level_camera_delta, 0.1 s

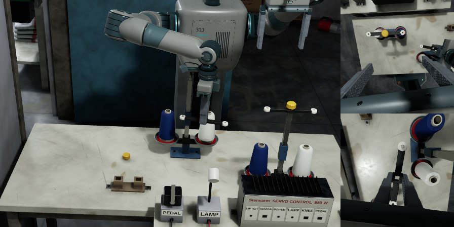R 159 940 1582, 0 100 0, 23 0 97, 25. L 385 631 1553, 0 100 0, -100 0 -9, 128. Base. Camera 1169, 2 50 86, 100 -4 0

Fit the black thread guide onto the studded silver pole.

R487439526500494500490 L500500500 B500500500
